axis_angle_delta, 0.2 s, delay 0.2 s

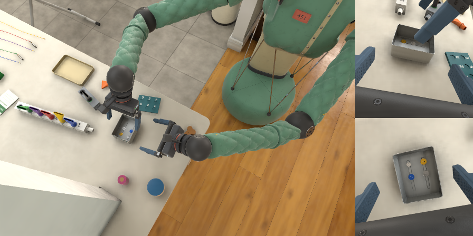R 818 -568 101, 38 -1 -93, -2 -100 0, 110. L 828 -450 93, -2 -91 -42, -100 2 1, 110. Camera 1035 -248 937, -34 -14 -93, -36 93 -1

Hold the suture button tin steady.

right position: 0.1 0.1 0.0; rotation: 0.16 -0.91 -0.38 0.1
left position: 0.2 -2.7 -4.2; rotation: 0.50 -0.77 0.40 0.6
